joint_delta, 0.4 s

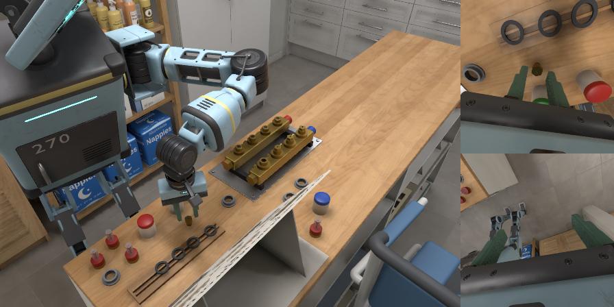R joints 40 132 6 116 -42 92 -157, 307 -394 344, 0 0 -100, 0 -100 0, 110. L joints 118 40 -104 117 -91 80 55, 426 156 45, -1 1 -100, -36 -93 0, 32. Torso joints 439. Base. Camera 989 -93 763, -62 43 -65, 59 80 -3

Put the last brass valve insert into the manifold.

R501501501499501501500500 L494497481496484481501500 B500500500
